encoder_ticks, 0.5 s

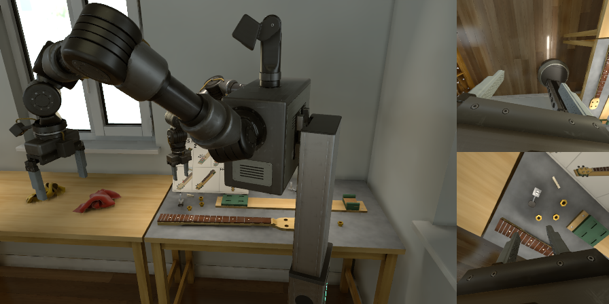R joints 88 27 -118 84 -61 1 -7, 555 -254 988, 0 0 -100, -42 -91 0, 53. L joints -17 133 18 111 -69 36 132, 418 476 1332, 0 0 -100, 0 -100 0, 110. Torso joints 924. Base. Camera -228 969 1692, 37 -85 -38, -92 -39 -2
3051,2359,709,3009,1348,2062,1968,53,1852,3558,2258,3313,1262,2453,3546,110,924,0,0,2048

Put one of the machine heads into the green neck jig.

2900,2316,745,2681,1402,2101,2134,48,1852,3557,2257,3313,1261,2453,3545,110,924,0,0,2048
